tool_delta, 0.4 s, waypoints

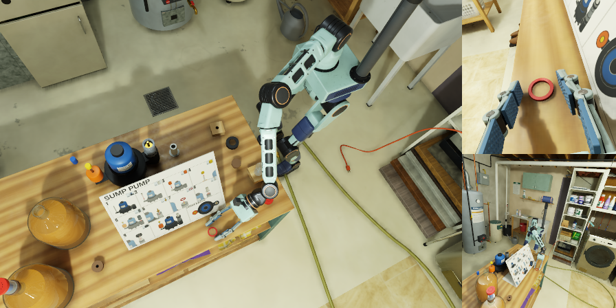R 46 1367 274, -72 51 -47, -54 0 84, 56. Base. Camera 1388, 7 91 41, 100 -8 0

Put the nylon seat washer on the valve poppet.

R501500500500499500500 B500500500
